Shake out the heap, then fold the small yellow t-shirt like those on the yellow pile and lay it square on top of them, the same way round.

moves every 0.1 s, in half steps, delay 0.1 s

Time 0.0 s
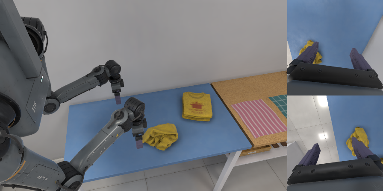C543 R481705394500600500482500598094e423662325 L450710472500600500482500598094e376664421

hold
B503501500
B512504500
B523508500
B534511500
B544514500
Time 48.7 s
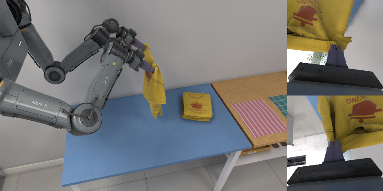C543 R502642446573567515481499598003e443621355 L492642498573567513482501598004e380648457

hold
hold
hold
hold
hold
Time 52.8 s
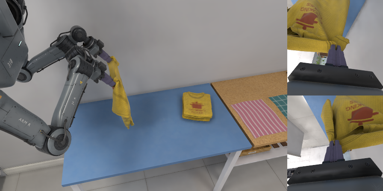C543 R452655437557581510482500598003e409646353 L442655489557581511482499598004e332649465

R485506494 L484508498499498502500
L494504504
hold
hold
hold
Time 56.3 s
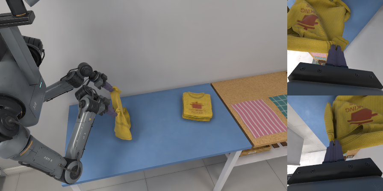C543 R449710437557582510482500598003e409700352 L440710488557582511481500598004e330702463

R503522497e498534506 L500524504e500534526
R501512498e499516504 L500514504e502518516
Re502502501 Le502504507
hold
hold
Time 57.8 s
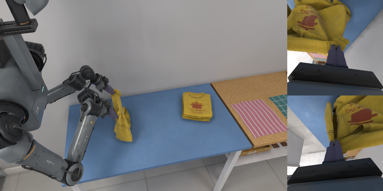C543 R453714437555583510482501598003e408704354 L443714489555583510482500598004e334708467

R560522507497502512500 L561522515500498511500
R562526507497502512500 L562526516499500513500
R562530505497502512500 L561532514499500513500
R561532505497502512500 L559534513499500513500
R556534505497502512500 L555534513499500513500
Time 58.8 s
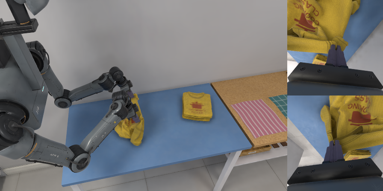C543 R481732442534594506482500598003e415698368 L471731495534594506482500598004e370709473

R538544502498502506500 L537544510499500508500
R537548500498500506500 L535548510500500506500
R535554499498500506500 L533554509502500507500
R534556501498502506500 L532556511502500507500
R532558500498502506500 L530558512502498507500
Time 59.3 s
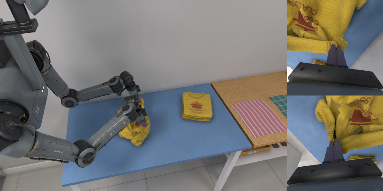C543 R490745444528596505482500598003e423693370 L481745496527596505482500598004e380706471

R530560499500502506500e533470515 L527560508500498506500
R526564500498502506500 L525564508500500506500
R524566499497502507500 L523566507502500505500
R520566497498502506500 L518566509502500505500
R517556496499502504500 L512556507500500504500
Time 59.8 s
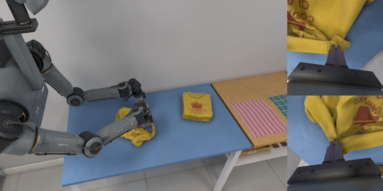C543 R497762445522598504482500598003e430684377 L487762498522598504482500598004e389703470

R513542494499502504500 L509540506500500504500
R507522494 L505522504
L502508505
hold
hold
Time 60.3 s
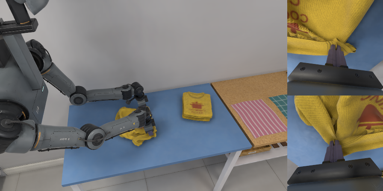C543 R498767445520598504482499598003e432680381 L488768498520598504482500598004e392701470

hold
R505502493496502499515
R504502495496502499519
hold
R504502495498502499524
R502500501
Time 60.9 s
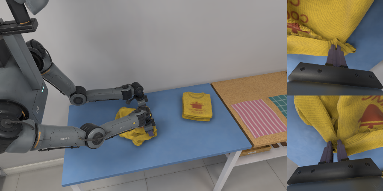C543 R498768445520598503483500598029e432680382 L488768499520598504482499598004e392701471

hold
R499500502498500499500
hold
hold
hold
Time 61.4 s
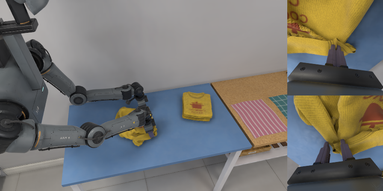C543 R499768445521598502483501598033e432679383 L488768498520598504482499598004e392701471

R499482502
R496460500501500503503
R490444498502500505500
R486434497502498507506
R481440494500498506500
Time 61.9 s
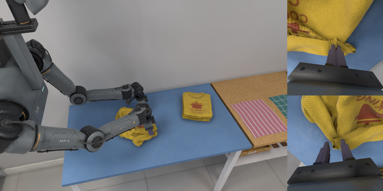C543 R497758445519598503482500598039e431684378 L488768498520598504482499598004e392701471

R475450492499498508500
R466460482498496510500
R464466477498494510500e473520502
R477480482497496507500e494502504
R491494494499500504503e517484505
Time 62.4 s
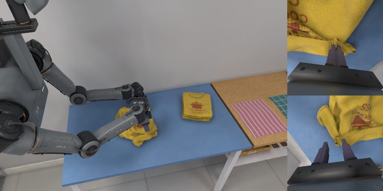C543 R490746442512599503479499598039e425689377 L488768498520598504482499598004e392701471

R499500502499500502500e529476503
Re534474501
Re535470499
Re534468496
Re534466496
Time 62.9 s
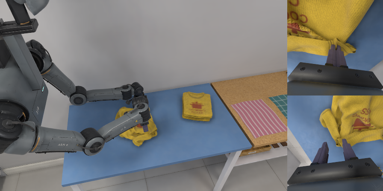C543 R489745441511599502479500598042e434681377 L488768498520598504482499598004e392701471

Re534466496
Re532466495
Re529466497
Re527466498
Re527466498
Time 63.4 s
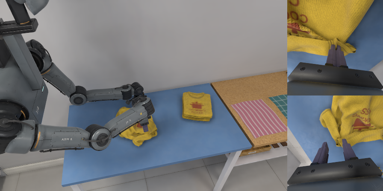C543 R489745441511599502479500598042e442672376 L488768498520598504482499598004e392701471

Re525466497
Re522466498
Re520466499
Re517466500
Re516466502
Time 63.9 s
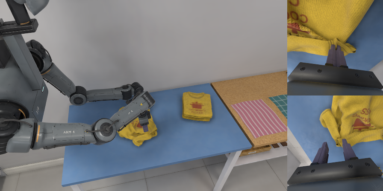C543 R489745441510599503479500598042e448663376 L488768498520598504482499598004e392702471

Re516466504
Re514466503
Re514464503
Re513462505
R497498497e513466505
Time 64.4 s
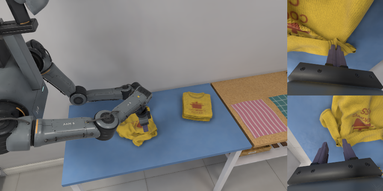C543 R489745441510599503479500598042e452653377 L488768498520598504482499598004e392702471

R479488483499498504500e517472479
R455478463499496508504e525484443
R440476446498494510500
R434482439497494512505e519496426
R439488448498496510500e515486439
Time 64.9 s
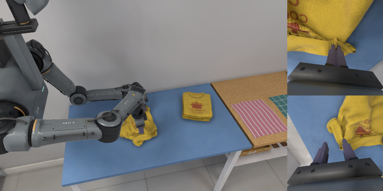C543 R481741434506600502476500597042e457649367 L489768498520598504482499598004e392702471

R452494459497498507500e512480459
R473498476e506486479
R490500492499498502500
hold
hold
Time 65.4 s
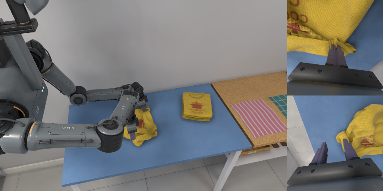C543 R470740424500600500473500596047e459646357 L488768498520598504482499598004e392701471

R510506508501502498500
R520514519501504496504
R534522529503506493500
R542526536502506490508
R545530537503506488500
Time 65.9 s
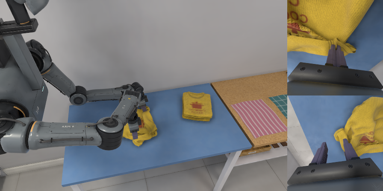C543 R476744429504600501477500597047e458648363 L488768498520598504482499598004e392701471

R543528539503508488509
R536522529502506490500
R525516523503504493500
R513508511
R505502504
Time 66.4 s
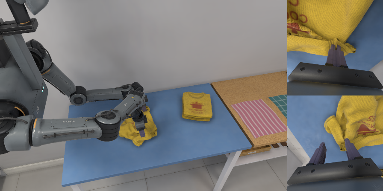C543 R485750437512599503482500598056e454651372 L488768498520598504482499598004e392701471

hold
hold
R496500499500508500500
R492500499500516500500
R486502499501522503500
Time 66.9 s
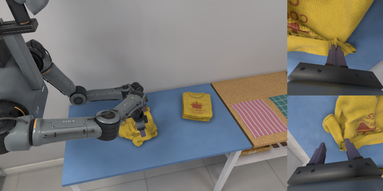C543 R485750437513599502486499599056e454652372 L488768498520598504482499598004e392701471

R484502498501528503497
R484502496501532503500e499504497
R484504498502534505500
R486504499502534505500
R486504499501532503500e487538495
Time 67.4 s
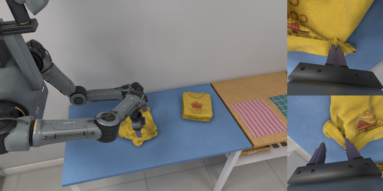C543 R481751437510600501515498599054e454654372 L489768498520598504482499598004e392702471

R487504501501532503500e474564490
R486508499501532503500e464576492
R486508497501532503500e458574496
R488508497501532503497e452570502
R490510498501532503500e450564508
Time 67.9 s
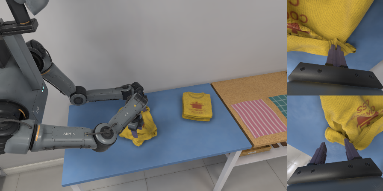C543 R477752436507600499545497589050e444673370 L488768498520598504482499598004e392701471

R490512498501532503500e450556512
R490512498501532503500e452550513
R490512498501532503500e454542512
R492514499501532503500e458536509
R492514499501532503497e461530506
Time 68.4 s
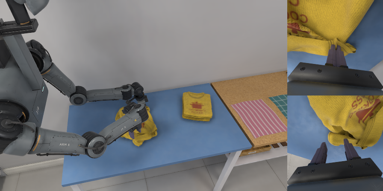C543 R474755436503600499570499571050e431686374 L488768498520598504482499598004e392702471

R493514497501534503500e464528503
R492518499501532503500e468526498
R494532500502526501500e475522488
R494544498500520500500e481520482
R497544497500514500500e487516484
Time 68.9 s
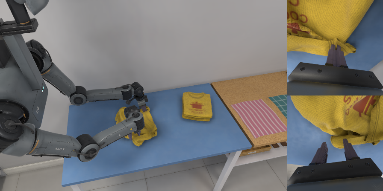C543 R472762435500600499587500549047e423692372 L488768498520598504482499598004e392701471

R498538499501510498500e490512487
R500522500e493508491
R501508498501502498497
hold
hold
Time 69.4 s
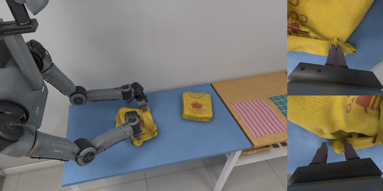C543 R471769435501600499590500543047e422694371 L488768498520598504482499598004e392702471

hold
hold
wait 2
R500504500
R500506500
R500506500
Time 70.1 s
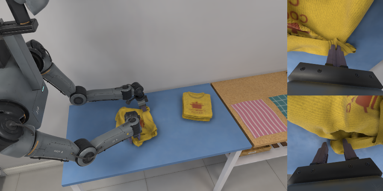C543 R472769435501600500590499543044e422694370 L488768498520598504482499598004e392702471

R500506500
R500506500
R498506499
R498506499
R498506499
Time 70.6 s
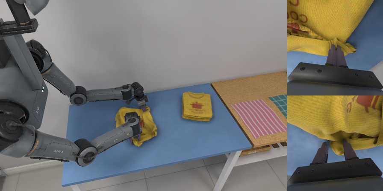C543 R472771435501600500590499543044e422694370 L488768498520598504482499598004e392702471

R500504500
R500504500499500502493
hold
hold
hold
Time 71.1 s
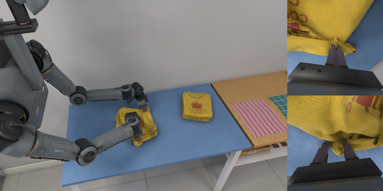C543 R472771435501600499590499543044e422693371 L489768498520598504482499598004e392702471

hold
hold
R496504499502500501492
hold
R496506499499500502500
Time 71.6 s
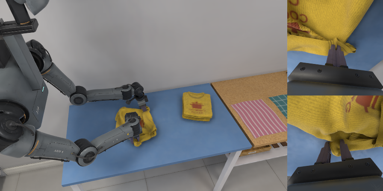C543 R472771435501600500590499543030e422694370 L489768498520598504482499598004e392702471

hold
R496506499499500502492
R496506499
hold
hold
R496506499499500502493
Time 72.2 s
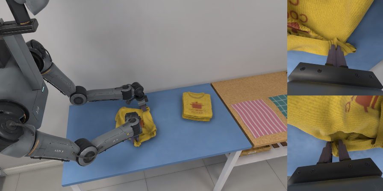C543 R472771435501600500590499543022e422693370 L489768498520598504482499598004e392702471

hold
hold
hold
R494506498500500500494
hold
hold
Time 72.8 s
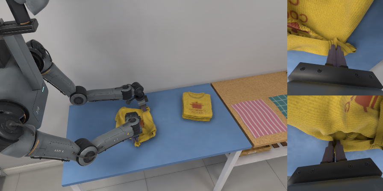C543 R472771435502600500590499543010e422694370 L489768498520598504482499598004e392702471

hold
R496506499499500502495
R496506499499500502495
hold
hold
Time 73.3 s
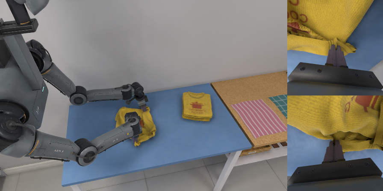C543 R472771435501600500590499543005e422693371 L489768498520598504482499598004e392702471

hold
R497506497501500503490
hold
hold
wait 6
R497500497500494500500 L498500499
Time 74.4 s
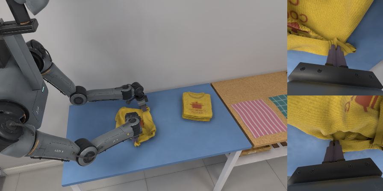C543 R472771435501600500590499543004e422693370 L489768498520598504482499598004e392702471

R500492494497486501500 L498498499500498500500
R505484493497476501500e497500503 L499494502
R509474495500470500500e490504503 L501490503
R509472493500468500500e495502502 L499490502
R512474492500468500500e503496503 L497490501499500497500
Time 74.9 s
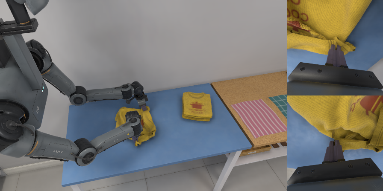C543 R473766433500600500578500563004e421694371 L488766499520598504481499598004e392702471

R513476490497468497500 L499488502
R514476491497468492500 L499488502500500496500
R516476491496470490500 L499486502502500494500
R514478491494470487500 L497484501503498493500
R516478491496470488500 L496484500501498492500
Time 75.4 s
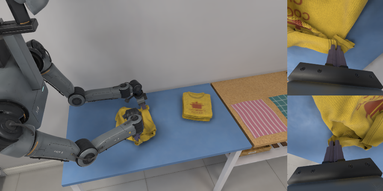C543 R477759431509600497556497583004e423693369 L488762499525597505481499598004e388703470

R516478491496470488500 L494484500500500494500
R519478490494470487500 L494482500500500494500
R521480491494470487500 L493480502500500494500
R521480491496470488500 L490478503503500493500
R520480493496470488500 L490478503503500493500
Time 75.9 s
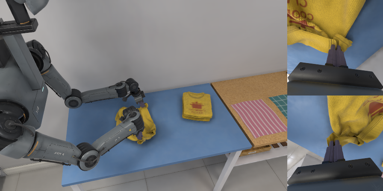C543 R483753428522598498530496595004e427692363 L486757499531595506481500598004e383705468

R521480491497470486500 L489478500500500494500
R523480492497470486500 L489476500500500494500
R523482490496470488500e527484464 L489474500501500492500
R523484492496470488500e530480462 L487474501500498494500
R523484490496472488500 L484472502500498494500
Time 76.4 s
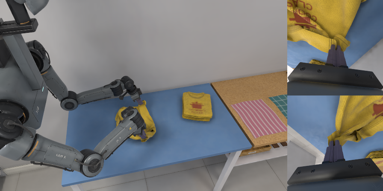C543 R489748426534594503501497600004e434689353 L482750499537592507481500598004e377707465

R523484492496472488500 L485472500502500494500
R517488494496476488500 L487478499502500494500
R513492494497482492500 L491484501
L496492500501500498500
R503498499501498498500
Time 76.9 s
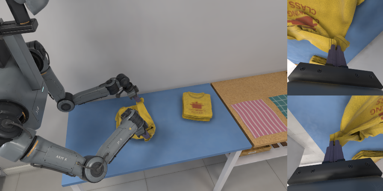C543 R493745424541591507482501598004e438685346 L479744500541591508481500598004e373708465

hold
L500500500
hold
hold
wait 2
R500496500e504492501 L500494500
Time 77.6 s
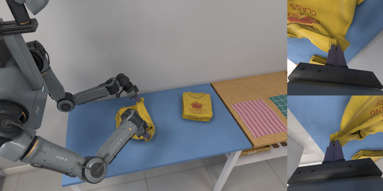C543 R493745424541591507482500598004e438685346 L479744500541591508481500598004e373708465

R500486500e504484501 L500486500e502486494
R502474501e501474503 L502476501e502474494
R502466501e499466502 L500468500e501464498
R500460500e499460502 L499460502e499460502
R500452500e499460502 L500452500e499460504
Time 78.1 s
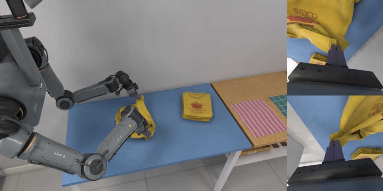C543 R493737424541591507482500598004e438678346 L479737500541591508481500598004e373701464

R500450500e499460504 L500450500e500460504
R500456500e499460502 L502456501e500460500
R500462500e500460500 L500460500e500460500
R500462500e500460500 L500460500e498460499
R500458500e500458500 L500458500e498460499
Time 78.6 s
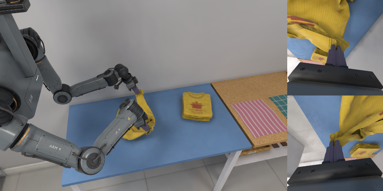C543 R493725425541591507482500598004e438667346 L479724500541591508482500598004e373689465

R500456500e502458501 L500458500e500460500
R500460500e500460500 L500460500e500460500
R500460500e500460500 L500460500e499460502
R500462500e500460500 L500462500e498460499
R500460500e500460500 L500460500e498460499
